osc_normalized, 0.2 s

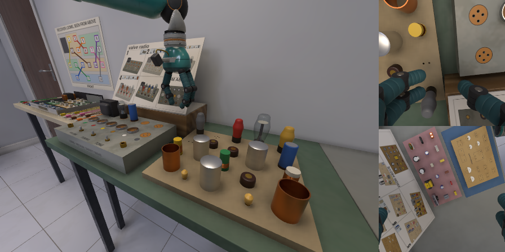R 297 -365 334, 0 1 -100, 0 100 1, 126, tips 0 -75 146, 12 74 147, -12 74 147. L 425 415 138, 2 0 -100, -18 98 -1, 37, tips 0 28 145, 12 -27 147, -12 -27 147. Base. Head 49 23. Camera 168 70 236, 61 69 -39, 75 -66 0

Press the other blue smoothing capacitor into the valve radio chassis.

[0.000, 0.000, 0.000, 0.000, 0.000, 0.000, -1.00, 0.000, 0.000, 0.000, 0.000, 0.000, 0.000, 0.000, 0.000, 0.000, 0.113, -0.300, -0.028, 0.006, 0.001, -0.084, 0.41, 0.000, 0.000, 0.000, 0.000, 0.000, 0.000, 0.000, 0.000, 0.000, 0.000, 0.000, 0.000, 0.000, 0.000]
